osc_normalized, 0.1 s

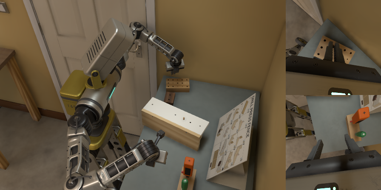R 390 -242 318, 0 42 -91, 100 0 0, 64. L 293 523 108, -17 33 -93, 88 47 1, 6. Base. Camera 598 -909 1445, -24 65 -73, 96 29 -5

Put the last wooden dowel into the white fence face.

[0.000, 0.000, 0.000, 0.000, 0.000, 0.000, -0.16, 0.038, -0.077, 0.091, 0.003, 0.003, -0.030, 1.00, 0.000, 0.000, 0.000]
